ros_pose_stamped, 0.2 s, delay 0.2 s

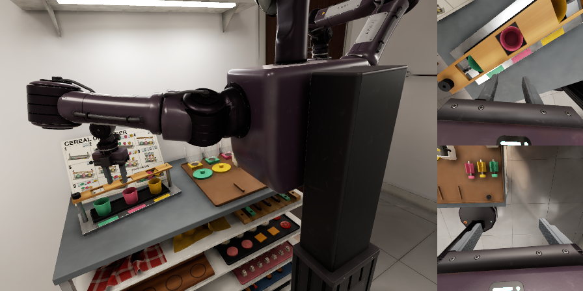R 361 -468 1210, 0 0 -100, 7 -100 0, 110. L 481 433 964, 0 1 -100, -47 -88 -1, 46. Base. Camera -353 398 1355, 84 -40 -36, -46 -89 -8
right_pose: {position: {x: 0.3611, y: -0.4682, z: 1.2103}, orientation: {x: 0.999, y: 0.034, z: 0.000, w: 0.000}}
right_gripper: {position: 0.1100}
left_pose: {position: {x: 0.4807, y: 0.4330, z: 0.9636}, orientation: {x: -0.971, y: 0.240, z: 0.002, w: 0.003}}
left_gripper: {position: 0.0463}
base: {forward: 0.0000, left: 0.0000, turn_left: 0.000}

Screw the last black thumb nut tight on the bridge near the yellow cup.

right_pose: {position: {x: 0.3611, y: -0.4683, z: 1.2102}, orientation: {x: 0.999, y: 0.034, z: 0.001, w: 0.000}}
left_pose: {position: {x: 0.4592, y: 0.3375, z: 0.9512}, orientation: {x: -0.980, y: 0.200, z: -0.002, w: 0.001}}
